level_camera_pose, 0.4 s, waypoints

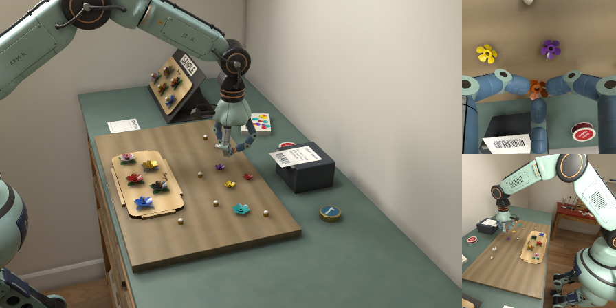R 9 679 1223, 0 100 1, 30 -1 95, 19, tips 0 -19 133, 15 8 132, -15 8 132. Base. Camera 761, 0 49 87, 100 -1 0
R502670556500600501530499595019t500500500i500500500m500500500 B500500500

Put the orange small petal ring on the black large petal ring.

R471669537500600500524500597004t500506496i496496497m505495496
